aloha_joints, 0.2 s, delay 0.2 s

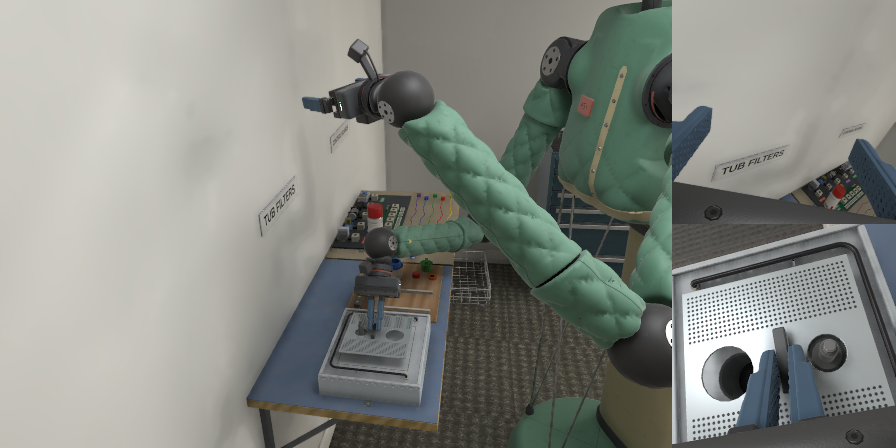R joints 16 15 -31 103 -138 75 -30, 707 25 100, 24 57 -78, 92 -40 -1, 9. L joints 50 40 -27 114 -85 48 -10, 781 117 698, 38 -92 -7, -91 -39 13, 110. Torso joints 825. Camera 936 1116 884, -12 -90 -41, -98 17 -7
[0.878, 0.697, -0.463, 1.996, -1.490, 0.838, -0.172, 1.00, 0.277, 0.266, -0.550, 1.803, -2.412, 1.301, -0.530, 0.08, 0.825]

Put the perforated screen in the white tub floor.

[0.879, 0.697, -0.463, 1.995, -1.490, 0.838, -0.172, 1.00, 0.260, 0.261, -0.552, 1.759, -2.417, 1.256, -0.565, 0.00, 0.825]
